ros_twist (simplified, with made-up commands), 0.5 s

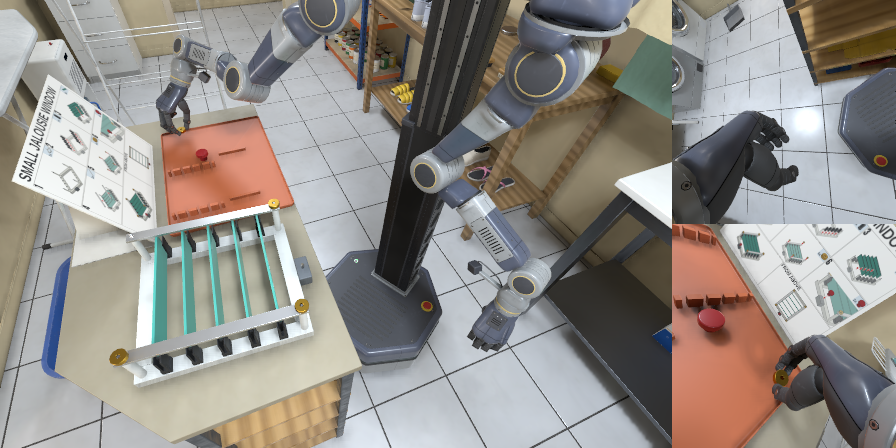R 240 -706 900, 0 0 -100, 100 -4 0, 19, tips 15 29 124, 24 63 125, 6 64 125, -10 41 57, -22 40 52. L 150 348 706, -42 0 -91, -91 0 42, 38, tips 15 -20 124, 21 -73 125, 4 -74 125, -12 -74 122, -28 -76 110. Base. Camera 678 265 1547, -51 -39 -77, -62 79 1

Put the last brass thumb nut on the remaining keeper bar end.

right_twist: {linear: {x: 0.178, y: 0.180, z: 0.069}, angular: {x: -0.01, y: 0.00, z: 0.34}}
right_gripper: {position: 0.004}
right_thumb: {thumb_x: 0.001, thumb_y: 0.013, thumb_z: -0.004}
right_index: {index_x: -0.001, index_y: -0.003, index_z: -0.001}
right_middle: {middle_x: -0.001, middle_y: -0.003, middle_z: 0.000}
right_ring: {ring_x: 0.000, ring_y: 0.002, ring_z: -0.002}
right_little: {little_x: 0.000, little_y: 0.000, little_z: 0.000}
left_twist: {linear: {x: 0.001, y: 0.001, z: 0.000}, angular: {x: 0.00, y: 0.00, z: 0.00}}
left_gripper: {position: 0.039}
left_thumb: {thumb_x: 0.000, thumb_y: 0.000, thumb_z: 0.000}
left_index: {index_x: 0.000, index_y: 0.000, index_z: 0.000}
left_middle: {middle_x: 0.000, middle_y: 0.000, middle_z: 0.000}
left_ring: {ring_x: 0.000, ring_y: 0.000, ring_z: 0.000}
left_little: {little_x: 0.000, little_y: 0.000, little_z: 0.000}
cmd_vel: {linear: {x: 0.000, y: 0.000}, angular: {z: 0.000}}
